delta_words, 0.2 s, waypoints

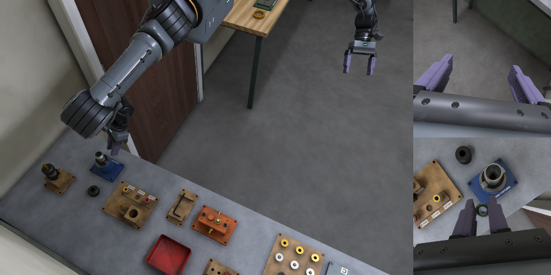R -397 1025 630, -36 89 -26, -59 0 81, 23. L 621 955 961, -10 67 -74, -99 -12 2, 94. Base. Camera 2018, -2 83 55, 100 3 0

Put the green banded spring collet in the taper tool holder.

R left 61 up 30 near 11 cw 13 close 23 L right 0 B500500500
